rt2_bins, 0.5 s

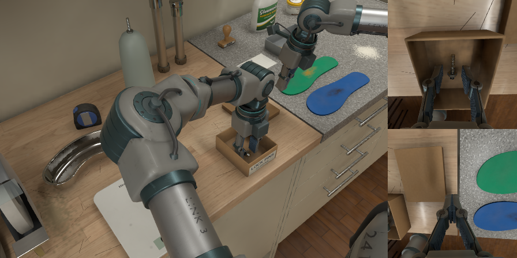R 589 -240 80, 15 12 -98, 18 -98 -9, 0. L 479 -52 22, -1 0 -100, 9 -100 -1, 34. Base. Camera 43 301 679, 62 -30 -72, -47 -88 -4

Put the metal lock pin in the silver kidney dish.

0 128 128 128 128 128 128 255 128 128 128 128 127 128 255 128 128 128
